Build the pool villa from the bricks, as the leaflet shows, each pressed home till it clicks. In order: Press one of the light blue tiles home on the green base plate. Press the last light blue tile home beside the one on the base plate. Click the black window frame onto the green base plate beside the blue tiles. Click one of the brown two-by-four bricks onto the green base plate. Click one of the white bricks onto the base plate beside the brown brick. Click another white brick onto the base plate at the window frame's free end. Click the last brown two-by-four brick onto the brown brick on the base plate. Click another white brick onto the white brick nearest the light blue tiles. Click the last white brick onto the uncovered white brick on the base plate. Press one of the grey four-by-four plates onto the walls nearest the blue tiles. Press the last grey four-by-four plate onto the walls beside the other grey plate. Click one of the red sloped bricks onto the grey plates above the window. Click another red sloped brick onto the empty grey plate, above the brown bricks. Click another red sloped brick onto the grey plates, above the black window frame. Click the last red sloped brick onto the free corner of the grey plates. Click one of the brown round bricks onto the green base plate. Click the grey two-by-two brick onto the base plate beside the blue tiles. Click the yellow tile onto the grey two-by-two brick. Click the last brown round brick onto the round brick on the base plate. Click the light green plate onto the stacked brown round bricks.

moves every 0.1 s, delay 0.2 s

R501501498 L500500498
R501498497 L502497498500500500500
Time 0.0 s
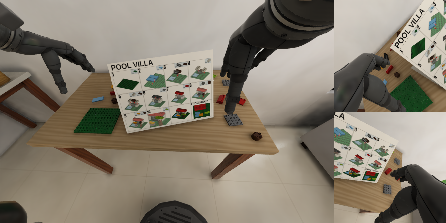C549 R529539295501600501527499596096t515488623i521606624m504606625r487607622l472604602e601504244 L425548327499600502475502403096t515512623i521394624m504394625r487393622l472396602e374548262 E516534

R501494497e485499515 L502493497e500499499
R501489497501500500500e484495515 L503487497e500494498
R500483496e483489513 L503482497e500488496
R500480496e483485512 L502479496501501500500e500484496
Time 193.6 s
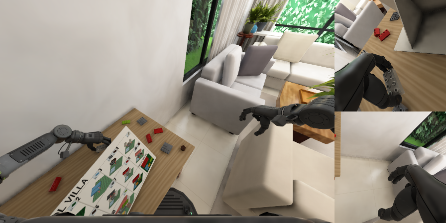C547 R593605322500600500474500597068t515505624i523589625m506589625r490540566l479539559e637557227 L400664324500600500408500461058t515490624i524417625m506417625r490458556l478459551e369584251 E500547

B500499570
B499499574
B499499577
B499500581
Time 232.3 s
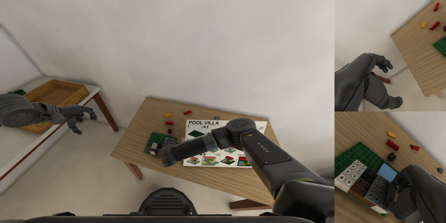C547 R502671322498600502521499598000t516541606i519550607m506545563r490543556l478542551e571593304 L408606324500600500474500403068t515495624i524411626m506412625r490460566l479461560e366532235 E500547

R502500499t504519485
R501497499499500500500t504516487i504487488m500501498r499501498l500501499
R499487499499500499500t503511491i503491492m500501497l500501498
R496477499499500499500t502506494i502495495r500501498e495488507
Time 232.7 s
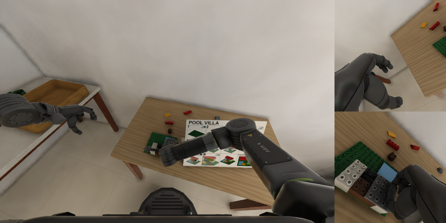C547 R502671322498600501521499598000t516541605i519551607m506545563r490543556l478542551e571593304 L408605324500600500474500403068t515495624i524411626m506412625r490460566l479461560e366532235 E500547

R493473499499500499500t501501498i501499499m500501498r500501498l500501498
R494476500499500499500t500497500i500503501m500500499r500501499l501500500
R497486499499500499500t500497501i498504502m500499503r500499502l501499502
Rm500498505r500499504l501498504
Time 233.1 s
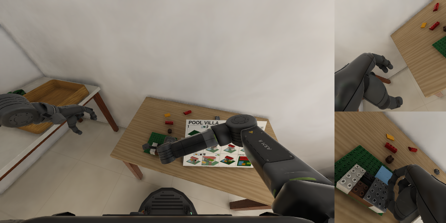C547 R500664322499600500521500598000t517541604i522550605m506546560r490544554l477543549e570589306 L408605324500600500474500403068t515495624i524411626m506412625r490460566l479461560e366532235 E500547

Rt501505498i501495498m500498506r500498505l501498505
Rt500496502i499503502m500498507r500498506l501498506
Rt500501502i499500502m500499510r500498509l501498508
R501499500t500495502i499503502
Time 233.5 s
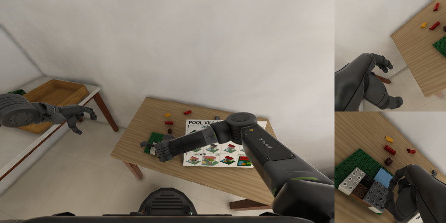C547 R499660322500600499521501598000t517539604i521553606m506545564r490542557l478541552e569588307 L408605324500600500474500403068t515495624i524411626m506412625r490460566l479461560e366532235 E500547

R501492500t500492500i498510500l500499503
R501482500t500487501i498515499l500500501
R501470500t499485501i497518500e502484506
R500462500t498485501i497517500e502479508
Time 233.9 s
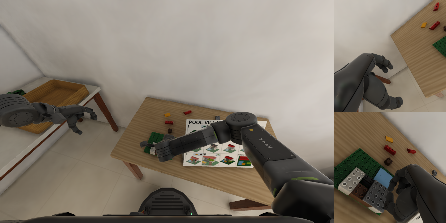C547 R499659322500600499521501598000t517535606i520556608m506543574r490540566l479539560e569588307 L408605324500600500474500403068t515495624i524411626m506412625r490460566l479461560e366532235 E500547

R501456500t498486504i497514504e502476508
R501455500
R503455500i499503503
R505456500500499500500t500499501
